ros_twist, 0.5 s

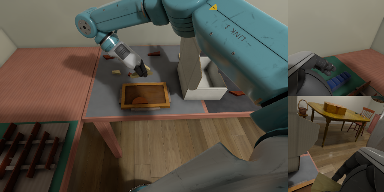R 486 -203 192, 6 -41 -91, -98 -19 3, 13, tips 18 27 125, 15 66 125, 7 44 66. L 359 421 159, 58 -58 -57, -71 -71 0, 96, tips 15 12 123, 21 -106 124, 4 -106 125. Base. Head -27 53. Camera 136 -34 551, 54 -28 -79, -46 -89 0

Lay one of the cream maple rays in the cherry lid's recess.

right_twist: {linear: {x: 0.055, y: -0.030, z: -0.149}, angular: {x: -0.23, y: -0.10, z: 0.82}}
right_gripper: {position: 0.000}
right_thumb: {thumb_x: 0.000, thumb_y: 0.002, thumb_z: 0.000}
right_index: {index_x: 0.000, index_y: 0.000, index_z: 0.000}
right_middle: {middle_x: 0.000, middle_y: 0.000, middle_z: 0.000}
left_twist: {linear: {x: 0.000, y: 0.000, z: 0.000}, angular: {x: 0.00, y: 0.00, z: 0.00}}
left_gripper: {position: 0.096}
left_thumb: {thumb_x: 0.000, thumb_y: 0.000, thumb_z: 0.000}
left_index: {index_x: 0.000, index_y: 0.000, index_z: 0.000}
left_middle: {middle_x: 0.000, middle_y: 0.000, middle_z: 0.000}
cmd_vel: {linear: {x: 0.000, y: 0.000}, angular: {z: 0.000}}
head: {pan: 0.00, tilt: 0.00}
